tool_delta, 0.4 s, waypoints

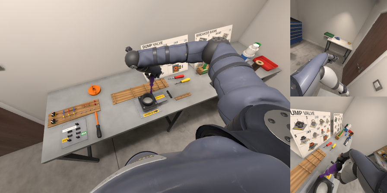R 43 491 458, 4 100 8, 88 -7 47, 20, tips 14 29 124, 24 65 125, 6 63 125, -11 43 56, -22 42 51. L -506 153 99, -65 54 53, 63 0 78, 96, tips 15 12 123, 21 -106 124, 4 -106 125, -13 -107 122, -28 -104 102. Base. Head -22 57. Camera 1616, 0 84 54, 100 0 0

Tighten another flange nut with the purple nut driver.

R501502498501503458485t504525491i498485496m499489495r500500500l500500500 L500502501500500500500 E501499
